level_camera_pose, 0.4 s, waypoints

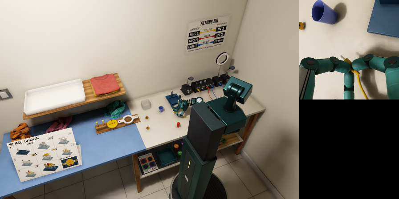R 196 1361 1299, -61 79 3, 79 61 -3, 8, tips 0 -7 135, 13 7 136, -13 8 136. Base. Camera 2196, -2 68 74, 100 2 0
R549840575439579503579561497008t500500500i500500500m500500500 B500500500

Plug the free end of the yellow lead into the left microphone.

R572826585437570533565571472000i495497497m505497497
